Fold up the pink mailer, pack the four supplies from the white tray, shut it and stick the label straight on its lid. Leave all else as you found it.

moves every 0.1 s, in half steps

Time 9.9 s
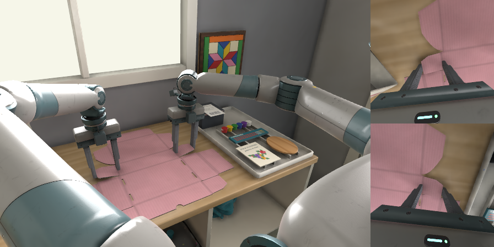C527 R500629450496600498588504547065e586564431 L436629414503600502588496548066e421539331

R467442477 L537442517501500497500
R452440470496500508500 L551440525506500492500e520476516
R439446464494500515500 L564446533508500487500
R430458461489500523500 L572458537514500478500
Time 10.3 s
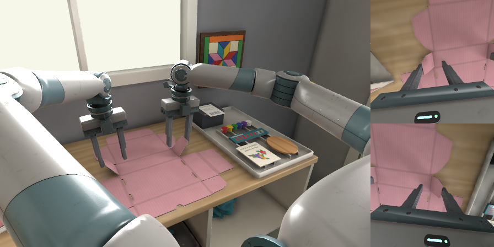C527 R493620446493600496588508547063e581560430 L443621418507600504588492548064e424535333

R430470461484500529500e486510496 L572468539516500471500
R434492461482500534500e501528502 L571488535518500466500
R438510462483500536500 L563510531518500466500
R450528471483500536500 L551526527520500466500
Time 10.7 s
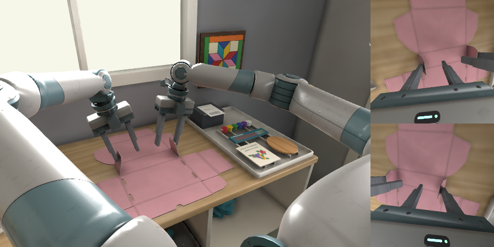C527 R483619440477596488585526546063e581563430 L454619424523597512585474546064e422538332

R463538477481500536500 L541538520520500466500
R478540486481500536500 L525540512519500464500
R489536493482500534500 L515536506518500466500
R497528497488500525500 L507528502514500474500
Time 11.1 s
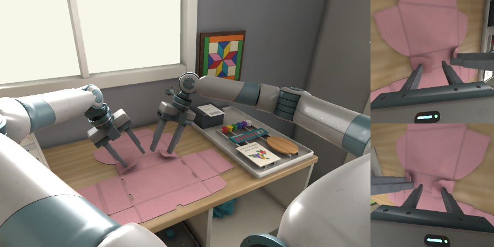C527 R479625438460589478578546542063e587573431 L458625426540589521578454542064e417549329

R499514498 L502514499508500487500
R504474499501500497500 L499474496499500503500
R511436502507500485500 L491434492493500515500e520442514
R538404512512500475500 L468402475488500525500e521412506
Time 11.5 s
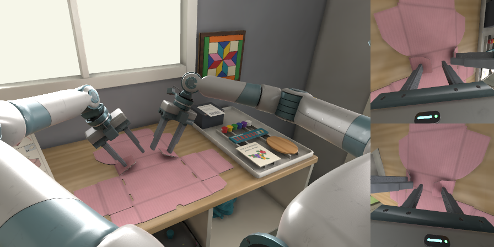C527 R479622438460589478578545543063e589574431 L457622426540589521578455542064e416550327

R570390520516500471500 L446390453485500530500e518400490
R601398516517500469500e521402506 L434400425482500534500
R618414500518500466500 L439416402481500532500
R622446467517500469500 L466446381482500529500
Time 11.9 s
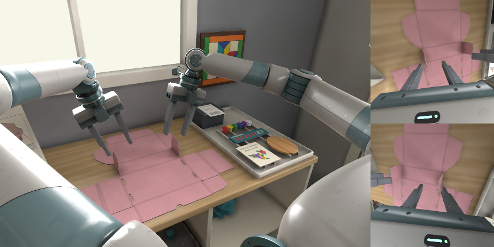C527 R494607440475596487584528546063e591560432 L448607415524596514585472546064e417534323

R619474434514500474500 L492474363486500526500
R615498408511500477500 L516498355486500522500e478458423
R610512395510500480500 L530512352487500519500e478466423
R606520390508500480500 L538520352489500517500e482470430
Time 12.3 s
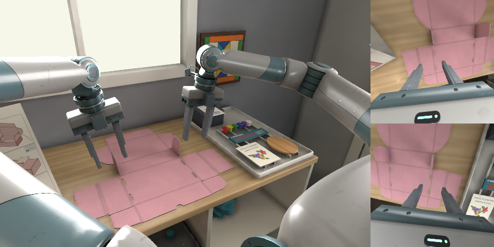C527 R511606427487599494587514547063e602554433 L449606393512599508587486547064e413526310

R599530388507500483500 L541530355489500517500
R590552393506500485500 L541550366490500514500
R578572401502500489500e530528502 L542570382
R559580419e520534502 L537578409
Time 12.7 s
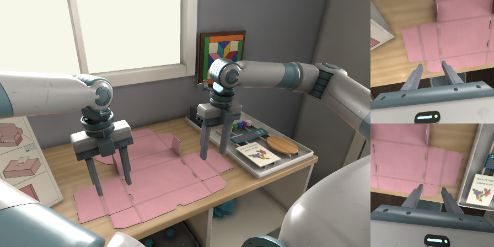C527 R525613411494600498588506547063e610555434 L455614373505600504588494548064e411524300

R541572440 L531572435
R523548463 L521548461
R512528479 L512526479
R506510492
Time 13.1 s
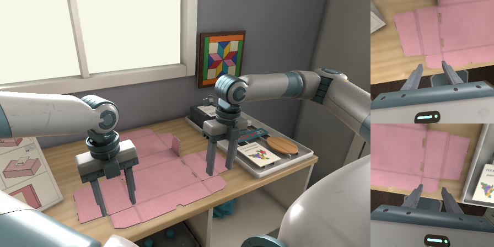C527 R528621406495600498588505547063e612559434 L458621367505600503588494548064e409528298

hold
hold
hold
R499518498 L500518500
R497536497 L498538501
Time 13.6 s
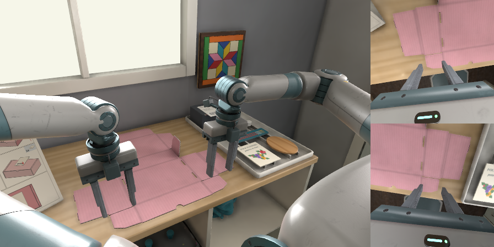C527 R528623405495600498588505547063e612560434 L458623367505600503588494548064e408528298

R494552496 L498554501e499524522
R494556496 L501556502
R494548496 L505546502
R496536495 L510534503
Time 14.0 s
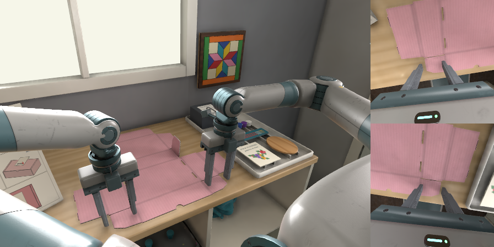C527 R527631405495600497588505547063e611565434 L458631367505600503588494548064e408532301

R489520493 L514522504
R486510490 L517510507
R483504489 L517504507500500500500
R484502491 L518502509
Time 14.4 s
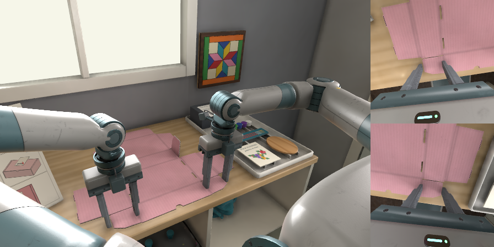C527 R526632404496600498588504547064e608566434 L460632368503600502588496548065e409532304

R489500491 L515500506
R492496494 L512496504
R492488494 L512488504
R492480494 L512478504
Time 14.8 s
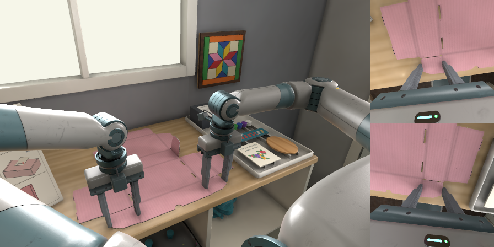C527 R525632404497600498588504547065e607566434 L460632368503600501588497548066e409532305

R491466492 L513466506
R488458489 L517456507
R483452487 L520452510
R481456487 L522454509
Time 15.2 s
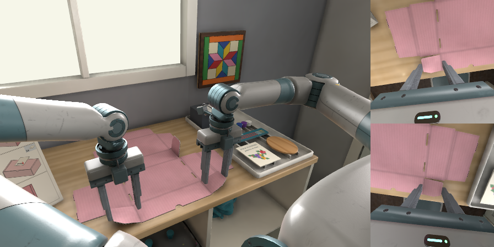C527 R524626403497600498588503547065e606563434 L461626369503600501588497548066e410529305

R497470497 L504470501e500488487
R518492509 L484492491
R530518515 L473518484
R532536514 L473536482
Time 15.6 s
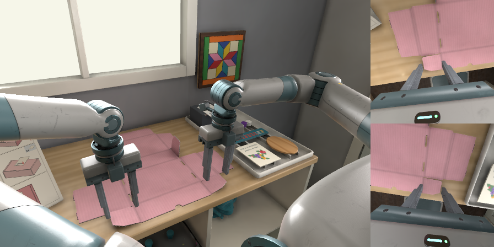C527 R526625404496600498588505547063e608562434 L459625368504600502588495548064e409528302

R520542508 L485542488
R506542500 L497540497
R489528491 L515528506
R476514485 L525514512
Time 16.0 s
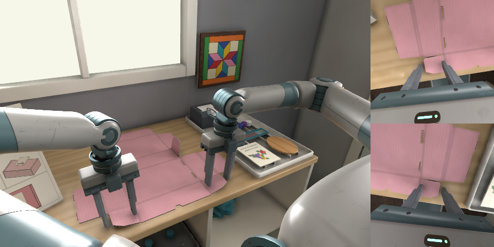C527 R527631405495600497588506547063e611566434 L459631368505600502588495548064e408532301

R473490484e464488500 L530490513
R476470485 L527470512e516478522
R474452486 L528452514
R466442480 L537442517
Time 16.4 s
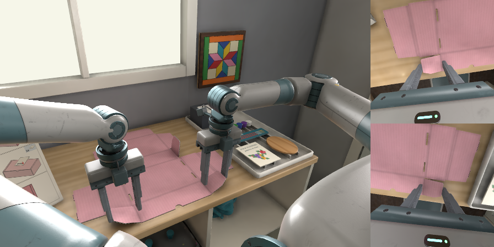C527 R524627403497600498588503547066e606563434 L461627369503600501588497548067e410530305

R452442472497498510500 L551440525506500492500
R437446464493498515500 L564446533510500486500
R431460460489500523500 L570458538513500477500
R430468461484500529500 L572468539516500471500
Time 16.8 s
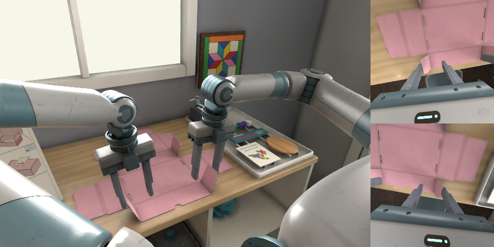C527 R515619398490599495587511547063e600560433 L470619374510599506587489547064e412526307

R432490462482500534500 L569490536518500466500e486532496
R437510464481500536500 L564510533518500466500
R450528471481500536500 L551528527520500466500
R463538477481500536500 L539536521520500466500
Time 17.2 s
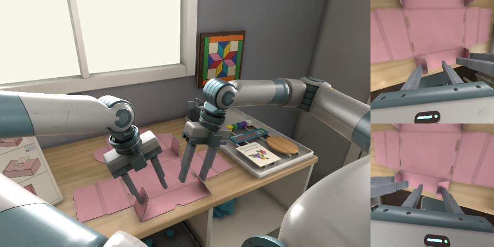C527 R505621393473595485583531545063e601566434 L480621379527595515584469545064e410531306

R478540486481500536500 L525538512519500464500
R489536491482500534500 L515534506518500466500
R497528497488500525500 L507528502515500476500
L502516499508500487500
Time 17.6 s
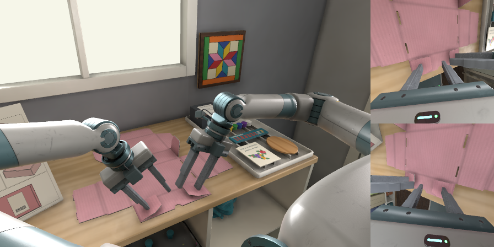C527 R503626392457588477577548542063e611578433 L482626380542588523577452542064e405543300

R504476501501500497500 L499476498499500503500
R510436505507500485500 L492434494492500513500e516446509
R537408521513500477500 L464406483487500523500e520418497
R566396539516500471500 L434396468484500529500
